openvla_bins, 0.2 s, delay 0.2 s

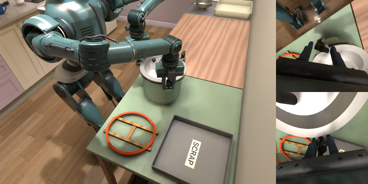R 136 -26 825, 5 72 69, 100 -9 2, 29. L 3 -178 946, 6 71 70, 94 -27 20, 51. Base. Camera 1486, -5 -71 -70

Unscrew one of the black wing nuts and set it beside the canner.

128 128 128 128 128 128 0 124 135 122 128 128 128 119 128 128 128
